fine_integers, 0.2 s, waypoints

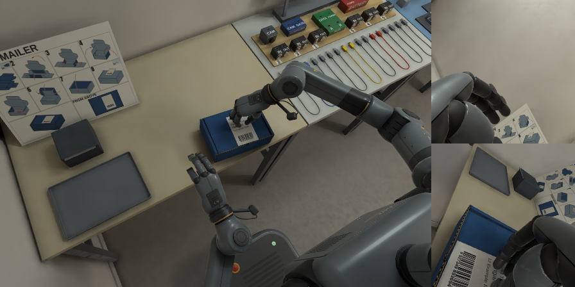R 550 -49 954, 3 4 -100, 38 93 5, 12, tips 15 32 124, 25 60 125, 6 60 125, -13 40 67. L 458 172 1032, 88 2 -48, -47 -2 -88, 41, tips 17 -18 123, 26 -75 125, 6 -76 124, -13 -40 67. Base. Camera 213 315 1791, 34 -26 -90, -49 -87 7
54974,-4891,95393,6009,30634,665,1200,1537,3167,12409,2467,5997,12474,560,6037,12478,-1310,4025,6696,45810,17231,103234,-15823,15419,-9267,4114,1655,-1800,12329,2613,-7537,12460,560,-7590,12440,-1313,-4047,6659,0,0,0

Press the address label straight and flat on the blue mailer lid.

51027,-5914,95382,5994,30662,682,1041,1637,3367,12408,2467,6009,12498,560,6054,12485,-1308,4095,6649,45701,17170,103293,-15813,15411,-9263,4115,1664,-1787,12330,2628,-7542,12458,560,-7545,12436,-1310,-4047,6670,-10,1,0
